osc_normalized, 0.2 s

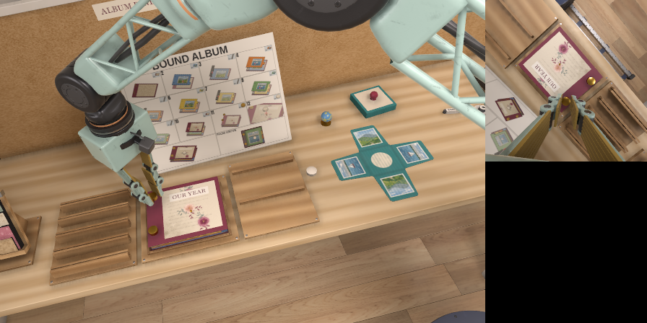R 827 -527 72, -1 0 -100, 75 66 -1, 22. Base. Camera 634 46 778, -5 -65 -76, -98 19 -11

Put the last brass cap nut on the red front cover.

[0.032, -0.008, -0.004, 0.001, 0.011, 0.043, 1.00, 0.000, 0.000, 0.000]
